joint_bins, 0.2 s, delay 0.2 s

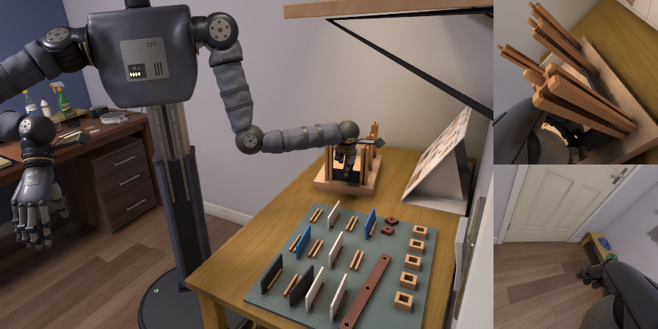R joints 55 58 -79 123 30 -71 73, 483 -208 253, 0 0 -100, 100 0 0, 96, tips 15 -12 123, 21 106 124, 4 106 125, -13 107 122, -28 104 102. L joints 16 6 86 86 -51 -83 64, 90 630 77, -5 -11 -99, 87 -49 1, 2, tips 15 -39 125, 24 -55 126, 6 -56 126, -10 -41 59, -21 -41 54. Torso joints 852. Base. Camera 1176 178 664, -90 7 -42, 12 99 -9

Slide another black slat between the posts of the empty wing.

128 128 128 128 128 128 128 255 128 128 128 128 128 128 128 128 128 128 128 128 128 128 128 128 128 128 128 128 128 128 0 127 131 129 128 127 128 128 126 129 128 128 128 128 128 128 128 128 128 128
